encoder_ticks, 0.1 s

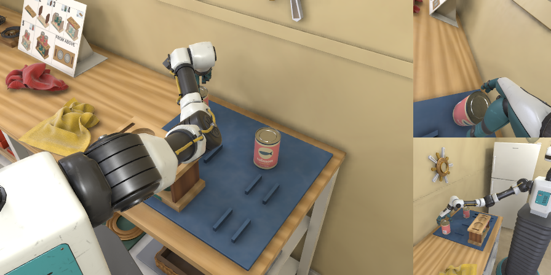R joints 36 46 56 33 -63 5, 514 -651 126, -1 0 -100, 88 -47 -1, 95, tips 15 -8 124, 24 102 125, 6 102 126, -10 40 66, -21 39 59. Torso joints 432. Base. Camera -394 -73 894, 61 -41 -68, -58 -81 -3
2454,2567,2691,2424,1330,2102,95,15,-8,124,24,102,125,6,102,126,-10,40,66,-21,39,59,432,0,0,2048

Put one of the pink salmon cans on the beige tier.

2451,2558,2670,2421,1354,2095,95,15,-8,124,24,102,125,6,102,126,-10,40,66,-21,40,60,432,0,0,2048
